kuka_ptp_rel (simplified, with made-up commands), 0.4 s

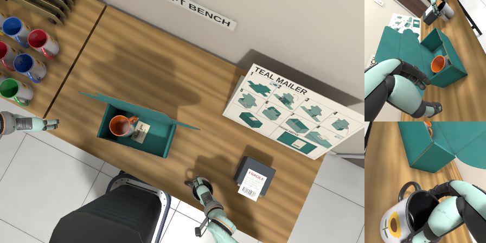R joints 0 71 -23 123 72 -49 11, 349 -289 81, 1 0 -100, 76 65 1, 80, tips 13 -8 104, 18 85 105, 4 84 105. L joints 38 85 -31 120 118 -65 -15, 417 266 257, 13 5 -99, -35 94 0, 35, tips 12 -15 105, 17 -63 106, 4 -62 105. Torso joints 297. Base. Camera 478 -181 1090, 10 4 -99, 31 -95 -1

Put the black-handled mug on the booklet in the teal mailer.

R: PTP_REL {A1 0.75, A2 6.15, A3 4.96, A4 5.92, A5 5.71, A6 -3.39, A7 5.53}
R: GRIP(60.4)
R: SET_thumb({thumb_x 0.8, thumb_y 14.6, thumb_z -0.4})
R: SET_index({index_x -0.3, index_y -9.4, index_z -2.1})
R: SET_middle({middle_x -0.1, middle_y -8.8, middle_z -1.2})
L: PTP_REL {A1 -0.19, A2 0.19, A3 0.14, A4 0.10, A5 0.10, A6 0.15, A7 -0.15}
L: GRIP(34.6)
